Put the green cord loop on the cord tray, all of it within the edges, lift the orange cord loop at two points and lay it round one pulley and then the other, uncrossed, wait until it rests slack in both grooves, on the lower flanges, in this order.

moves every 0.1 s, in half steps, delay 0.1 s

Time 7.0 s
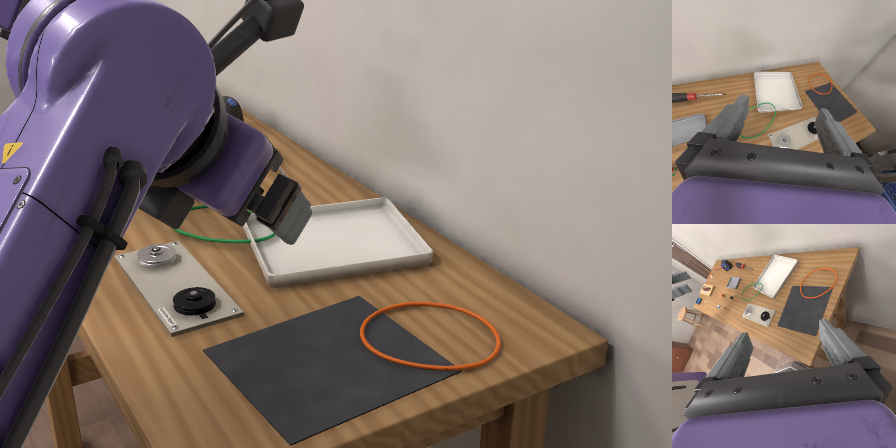C525 R482562389513560579585535460094e444578284 L431565509588547497498497400094e311583512

hold
L500502500
L503508507500498503500
L507518517501498508500e498478506
L512530528503496512500e500458510
L519542538506496519500e503442517
L527556541508496523500e509432521
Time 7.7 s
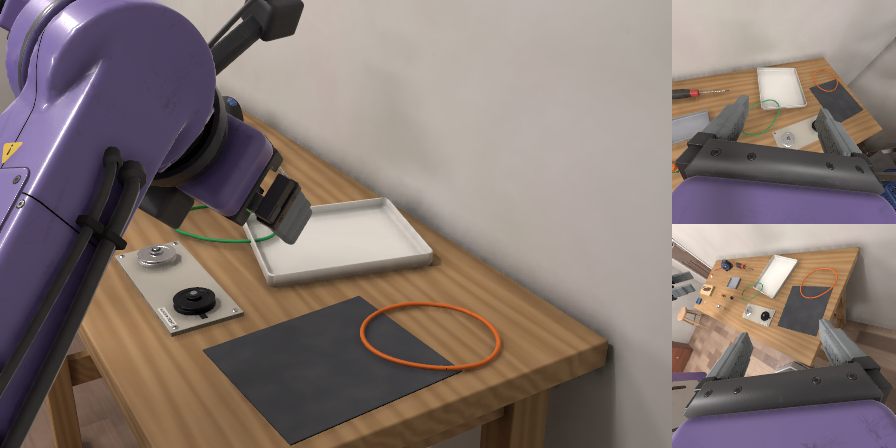C525 R482562389513560579585535460094e444578284 L432569512586552499500498400094e311580513

L536568543509498526500e527422527
L545580540509500529500e541422532
L554588531508502530500
Re498500499 L562598520508506530500e575432536
L569606503506510526500e588448536
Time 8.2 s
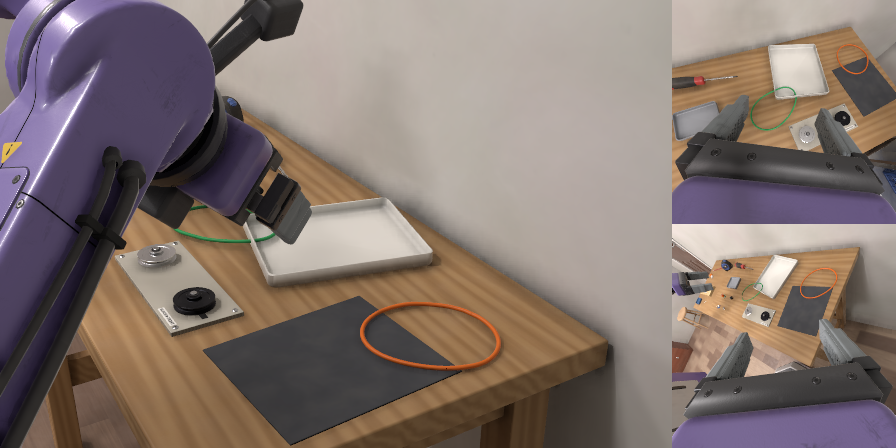C525 R482562389513560579585534460094e444578284 L440582519575566502500504400094e316565519

L572614485502514524500e600468532
L571616470499516522500e601486528
L566614459497516518500e602502522
L558604450495514514500e590514515
L548590451495512511500e576522510
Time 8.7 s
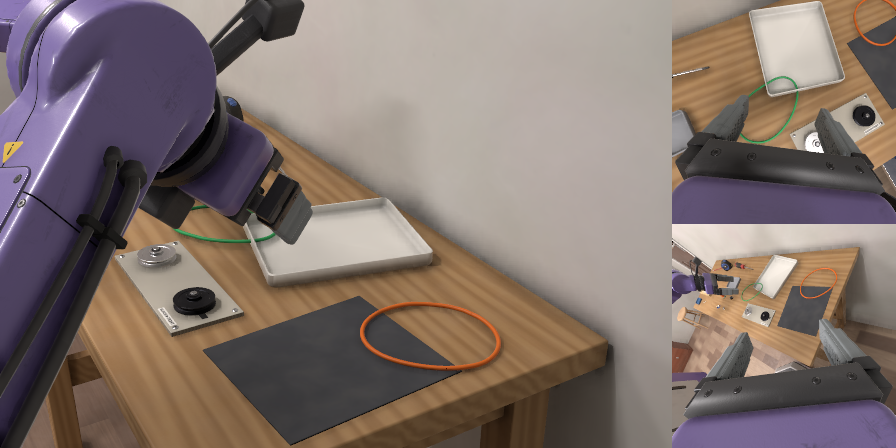C525 R482562389513560579585535460094e444578284 L456608516561579496488504401094e337557525

L536572457494510508500
L523550468
L512528479
L504512491
hold
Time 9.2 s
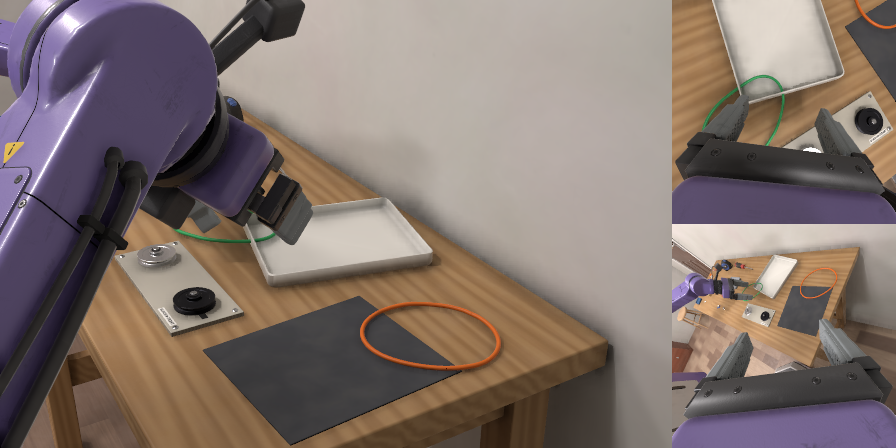C525 R482562389513560579585535460094e443577284 L462620508557582490483500401094e349561527

hold
hold
R502506514498500499460
R503514530497500498460
R507530559495500496460
R511542584494500495464
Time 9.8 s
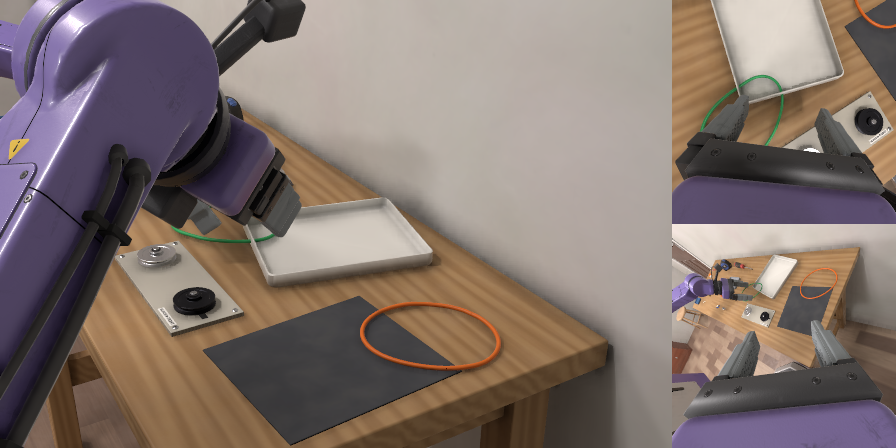C525 R482563390514560579585534459058e444576284 L462621508557582490483501401094e349561527

R514552604492498494500
R514556614493498493500
R515558617493500493500e566380559
R515558619493500493500e569382582
R515558619493500493500e571394600
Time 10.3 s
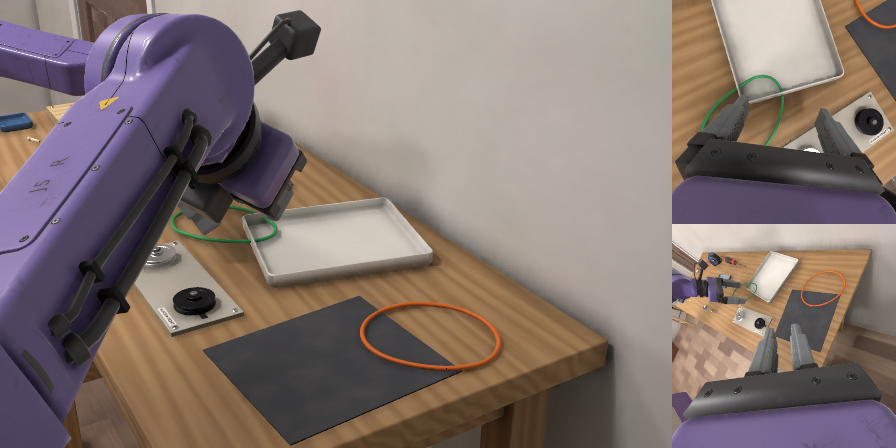C525 R485573411516564575586528458022e455555290 L462621508557582491483501401094e349561527

R517558620493498493500 L500498500499502502460
R514558621493498493500 L500500500499502502460
R514558621491498491500 L500500500500502500460
R514558621491498491500 L500500500500504500468
R514558621491500491500 L500500500498506499500
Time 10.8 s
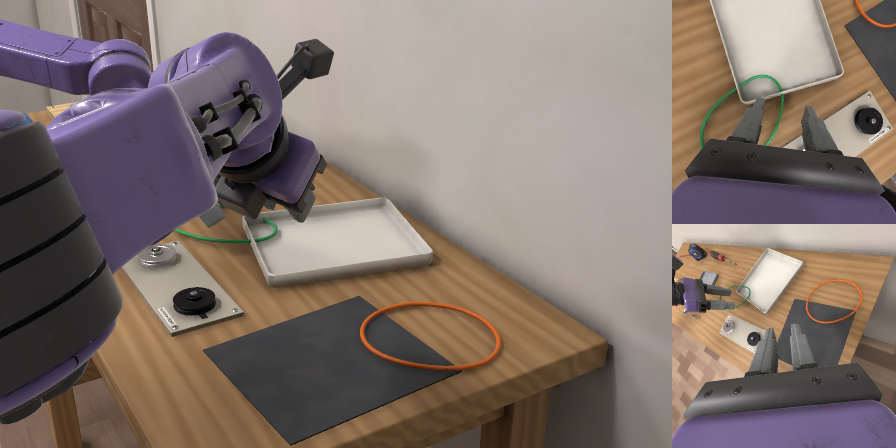C525 R489584434518568571588522457022e469535315 L462621508556582490482500402053e349561527

R514558621493500493500 L500500500498508499500
R514558621493500493500 L500500500500508500500
R514558621493498493500 L500500500500506500500
R514558621493498493500 L500500500500506500500
R517556620493500493500 L500500500500506500500
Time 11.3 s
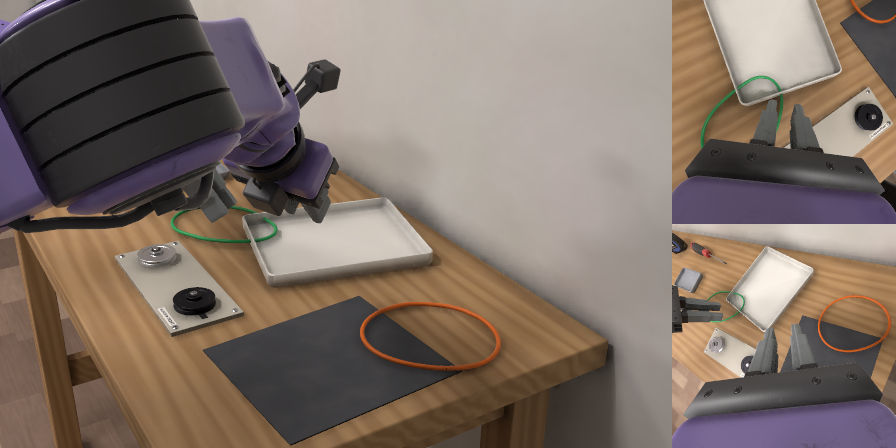C525 R492597459521572566589514457022e476531346 L462621508556582487478500403022e349561527

R517556620493500490500
R517556620493500490500 L500500500
R515556619491498491500
R515554617493500493500
R513550608493500493500
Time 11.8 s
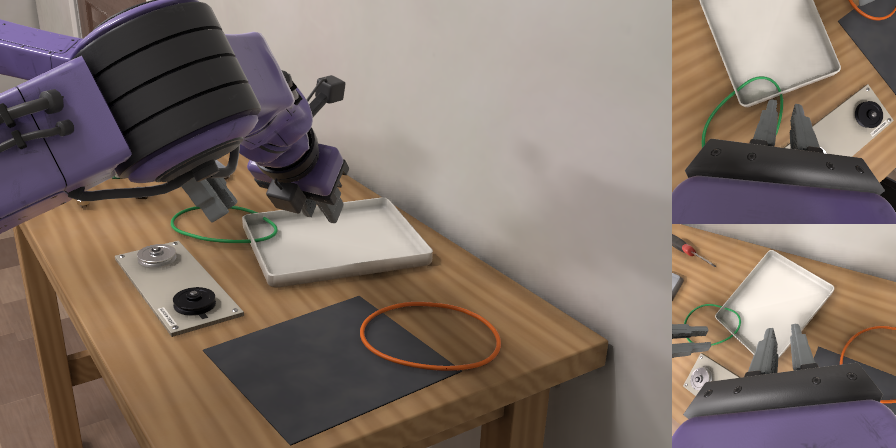C525 R496610487525575561590505457022e474540374 L462621508556582485475500403022e349561527

R510540589
R506530563496500495500
R504516535
hold
hold
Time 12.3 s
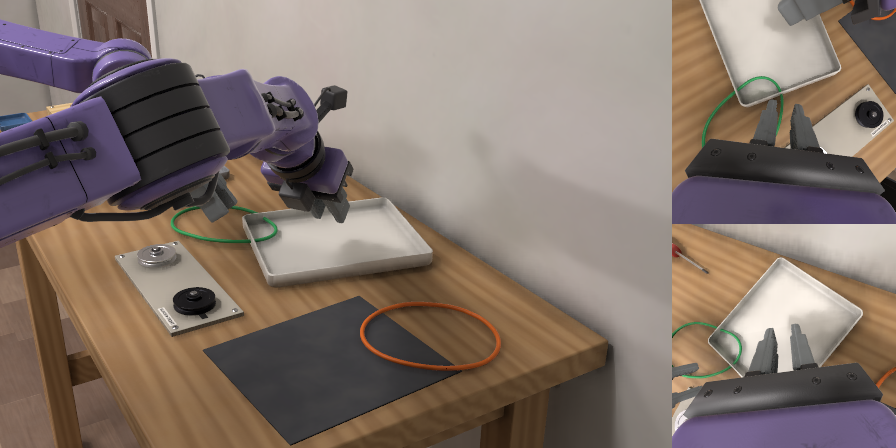C525 R498618503527577558590500457022e467553393 L462621508556582485475500403022e349561527

R502500501
hold
hold
R500508500 L500506500
R500520500 L500514500
R500536500 L499528502500498500500
